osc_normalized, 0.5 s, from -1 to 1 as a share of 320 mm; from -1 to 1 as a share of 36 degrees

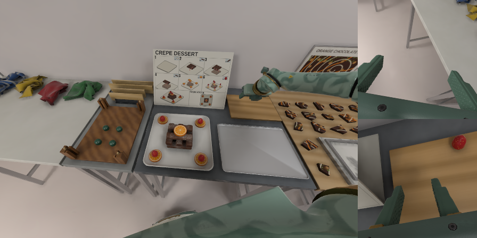R 551 -508 96, 52 -17 -84, -32 -95 0, 44. L 240 641 372, 58 50 -65, 65 -76 -1, 102. Base. Head -15 50. Camera 128 -20 546, 62 -17 -77, -26 -97 0

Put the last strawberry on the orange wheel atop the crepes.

[0.051, -0.286, 0.019, 0.004, -0.006, -0.407, 0.15, 0.000, 0.000, 0.000, 0.000, 0.000, 0.000, -0.86, 0.000, 0.000, 0.000, 0.000, 0.000]
